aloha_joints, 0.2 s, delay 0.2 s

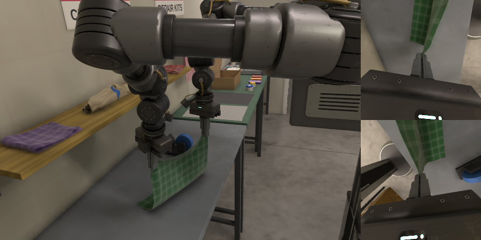R joints 100 14 -125 116 -52 -4 -62, 425 -109 197, -2 8 -100, 94 -34 -5, 2. L joints 100 20 -126 109 -49 -12 -116, 514 145 197, 20 -11 -97, -91 33 -23, 2. Torso joints 938. Base. Camera 128 759 637, 38 -84 -38, -92 -38 -8
[1.738, 0.357, -2.197, 1.906, -0.853, -0.218, -2.023, 0.02, 1.748, 0.246, -2.177, 2.028, -0.903, -0.071, -1.090, 0.02, 0.938, 0.000, 0.000, 0.000]

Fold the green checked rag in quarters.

[1.668, 0.371, -2.170, 1.908, -0.909, -0.210, -2.028, 0.00, 1.675, 0.221, -2.175, 2.041, -0.900, -0.126, -1.061, 0.00, 0.935, 0.000, 0.000, 0.000]
